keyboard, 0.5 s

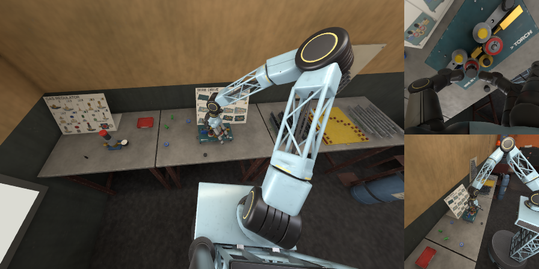R 68 808 586, -2 100 2, 71 3 -70, 29, tips 0 -28 158, 30 125 157, 0 24 160, -30 125 157. Base. Camera 1769, 0 83 56, 100 0 0

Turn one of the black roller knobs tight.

> a1 f2 s1 k1 l1 x15 thumb 0 6 0 middle 0 -7 0
